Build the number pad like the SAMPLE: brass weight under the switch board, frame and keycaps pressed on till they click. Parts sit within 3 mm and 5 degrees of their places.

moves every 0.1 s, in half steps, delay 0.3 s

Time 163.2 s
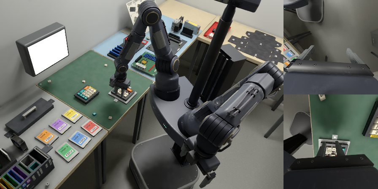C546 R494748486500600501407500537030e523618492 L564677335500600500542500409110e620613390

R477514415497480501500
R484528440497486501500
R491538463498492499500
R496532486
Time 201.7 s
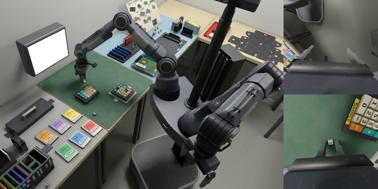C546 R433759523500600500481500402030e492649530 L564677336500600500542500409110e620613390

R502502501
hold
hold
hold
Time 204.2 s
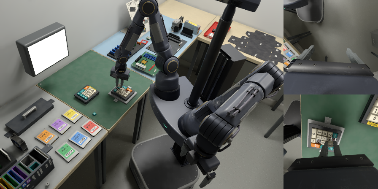C546 R496749504499600500405499530017e523617515 L564677335500600500542500409110e620613390

R506508500498504499500e489504490
Re491504495
R500502500500500500500
hold
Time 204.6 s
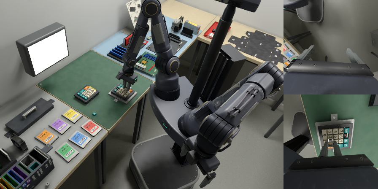C546 R505750502500600500415500553017e525616511 L564677335500600500542500409110e620613390

hold
R501498503
hold
hold
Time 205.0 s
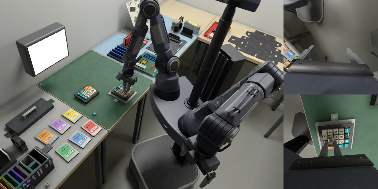C546 R505751502500600500416500554017e523617510 L564677335500600500542500409110e620613390

hold
hold
R500504500
R499510502
R499510502
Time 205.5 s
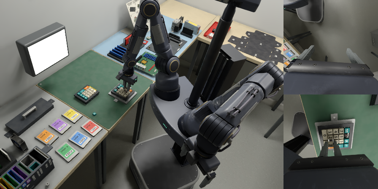C546 R505751502500600500415500553017e523617510 L564677335500600500542500409110e620613390

R501508503
R502506501
R502504501500500500510
hold
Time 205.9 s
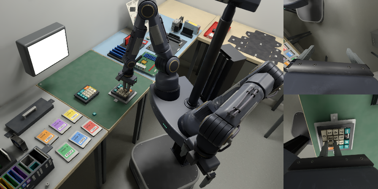C546 R505753502500600500415500553017e521618509 L564677335500600500542500409110e620613390

R501498503500500500507
R501494503
R502492501
R502492501
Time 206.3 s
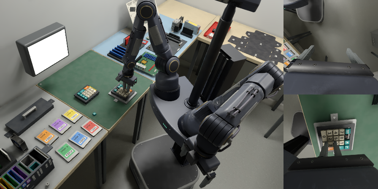C546 R505754502500600500416500553017e520618508 L564677335500600500542500409110e620613390

hold
R501498503
hold
hold
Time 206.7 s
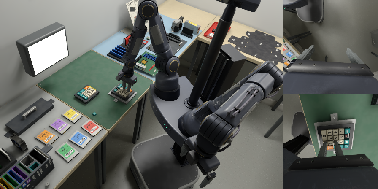C546 R505752502500600500415500553024e521618509 L564677335500600500542500409110e620613390

R502498501500500500483
hold
hold
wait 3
R501500503
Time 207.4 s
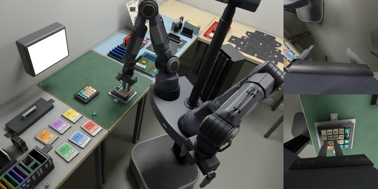C546 R505752502500600500415500553023e522617509 L564677335500600500542500409110e620613390

R501504503
R501510503
R502514501
R502514501
